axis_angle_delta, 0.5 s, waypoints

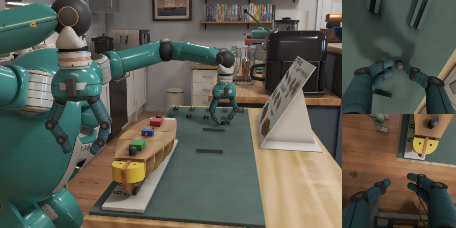R 318 -478 166, 1 1 -100, 98 17 2, 35, tips 0 -27 146, 12 25 146, -12 26 146. L 567 303 29, 0 0 -100, 96 26 0, 21, tips 0 19 145, 12 -19 146, -12 -19 146. Base. Camera 597 -1119 384, -16 96 -23, 99 16 0

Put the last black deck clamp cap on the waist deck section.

right position: 0.0 0.0 0.0; gripper: 3.5; thumb: 0.0 0.0 0.0; index: 0.0 0.0 0.0; middle: 0.0 0.0 0.0
left position: 0.0 0.0 0.0; gripper: 1.3; thumb: 0.0 -0.5 0.0; index: 0.0 0.5 0.0; middle: 0.0 0.4 0.1
